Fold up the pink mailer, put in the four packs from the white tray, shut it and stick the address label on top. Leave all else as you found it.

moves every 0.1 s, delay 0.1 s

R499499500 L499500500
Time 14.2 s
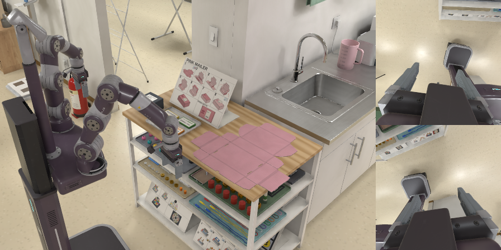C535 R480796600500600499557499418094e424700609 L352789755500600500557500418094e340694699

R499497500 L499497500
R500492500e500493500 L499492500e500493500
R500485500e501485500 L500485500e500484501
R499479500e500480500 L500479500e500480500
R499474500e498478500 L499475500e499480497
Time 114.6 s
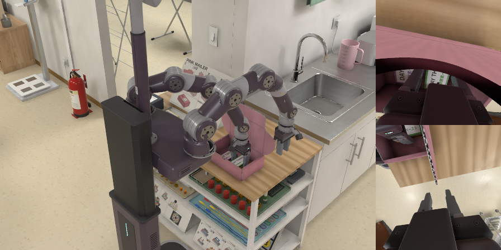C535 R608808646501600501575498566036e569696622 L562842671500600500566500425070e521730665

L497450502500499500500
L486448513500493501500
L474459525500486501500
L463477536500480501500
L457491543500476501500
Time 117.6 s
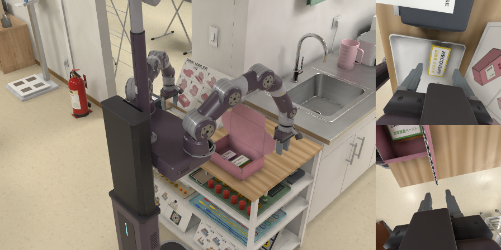C535 R608807646501600501575498566036e569697622 L469833785500600501574500567076e460730733

L499524499500501500500
L498531499
L499526499
L500517499
L500508499
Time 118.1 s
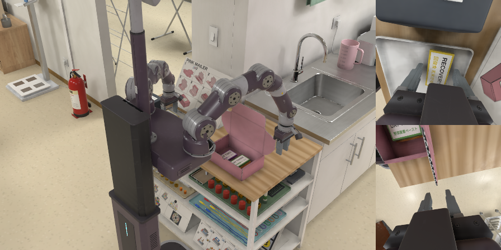C535 R608807646501600501575498566036e569696622 L469845785500600500575500566076e459745732

L499503498501500500460
L499500498500500500460
L500499499500500500460
hold
L500498499
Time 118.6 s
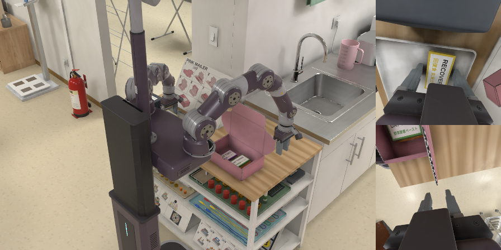C535 R608807646501600501575498566036e569697622 L469847785500600500575500566067e459746732

L500498499500500500460
L500498499500500500490
L499498499500500500490
L499493498500500500490
L500483498
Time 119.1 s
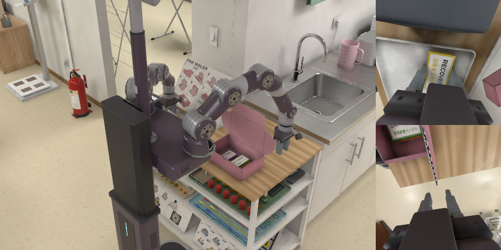C535 R608807646501600501575498566036e569697622 L469846785500600500575500566055e459745732

L504470494500503500500
L510460484500506500500
L519462470500510500500
L528475457499516501500
L533486449498519501500
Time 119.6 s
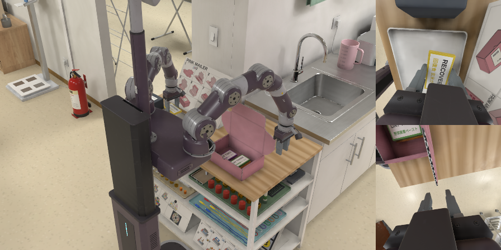C535 R608807646501600501575498566036e569697622 L477830774500600502585500553055e466719730

L534490448498520500500
L534491448499520500500
L534491447499520500500
L534491447499520500500
L534491448499519500500
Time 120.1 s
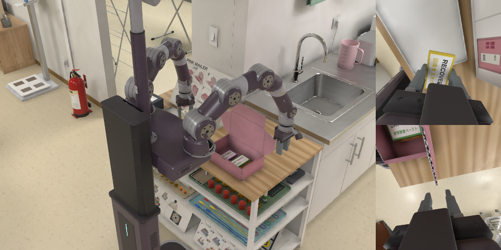C535 R608807646501600501575498566036e569697622 L498824744499600501599501515055e481706718

L535492447499520500500
L534492448499520499500
L534492449498520499500
L534492448498520500500
L537494449499521500500
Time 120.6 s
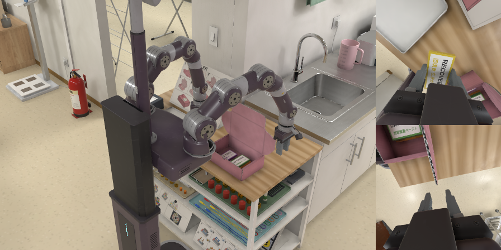C535 R608807646501600501575498566036e569697622 L518820716499600501597501477055e496699700

L539497452499523500500
L541499454499525499500
L542501455499526499500
L543502456499526500500
L544503456499527500500
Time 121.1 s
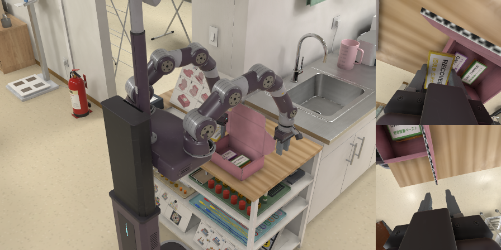C535 R608807646501600501575498566036e569697622 L542821692498600501576502435055e510702681

L533502466499521499500
L515501483499510499500
L503500496
hold
hold
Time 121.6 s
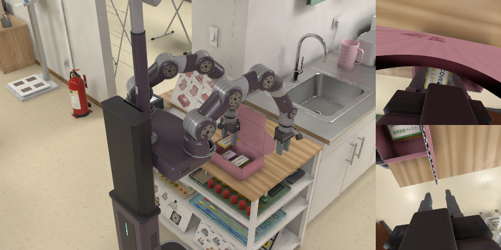C535 R608807646501600501575498566036e569696622 L549821686499600500566501425055e514705675

hold
L499517499
L498535500
L497540501
L497535501
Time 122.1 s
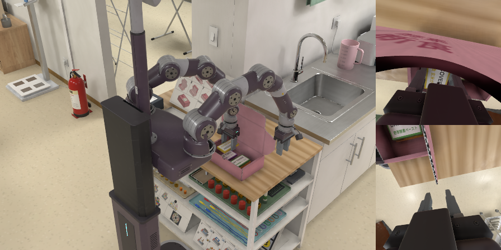C535 R608807646501600501575498566036e569697622 L548835686498600500566501425055e516716676

L497528500
L498520499
L498512499
L498505500500499499515
L498501500
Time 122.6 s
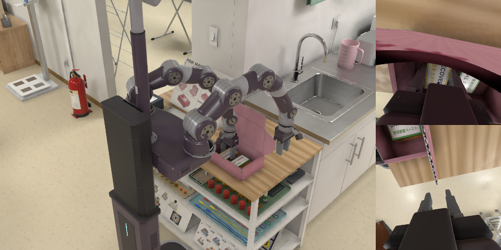C535 R608807646501600501575498566036e569696622 L548844686500600500567500425069e517725676

L499500500500500500500
hold
L499495500
L499474500
L498453501500501500496
